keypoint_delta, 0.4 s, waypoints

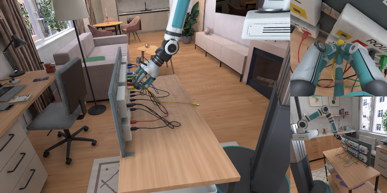R -77 383 817, -70 71 -6, 23 30 93, 11, tips 0 -14 145, 10 -4 145, 7 10 145, -7 12 146, -12 -5 146. Base. Camera 1410, -4 48 87, 100 9 0

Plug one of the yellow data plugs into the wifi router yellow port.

R500500500501502504499499496t500500499i498501499m499499498r500498498l501502498 B500500500
